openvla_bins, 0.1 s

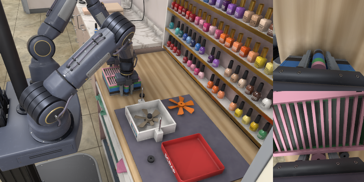R -54 9 1199, -4 79 61, 94 -18 29, 43. L -123 -111 1352, -3 79 61, 94 -18 28, 43. Base. Camera 755, 3 -79 -61

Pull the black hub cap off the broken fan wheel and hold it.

128 119 120 128 128 128 99 129 118 121 128 128 128 99 128 128 128
